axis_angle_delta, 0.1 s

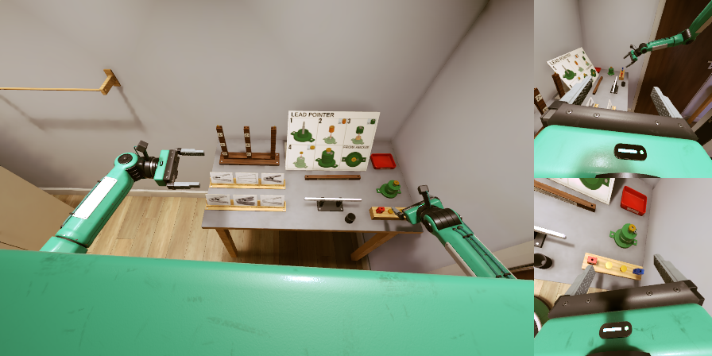R 541 -533 173, 67 -12 -73, 32 -84 43, 110. L 521 247 375, 9 -99 -7, -100 -8 -6, 110. Base. Camera 124 3 958, 54 3 -84, 6 -100 0

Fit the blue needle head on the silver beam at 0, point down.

right position: -1.0 -2.3 -0.9; rotation: 0.57 0.36 -0.74 17.0
left position: 0.0 0.0 0.0; rotation: -0.62 -0.77 -0.19 0.1
base: 0.0 0.0 0.0
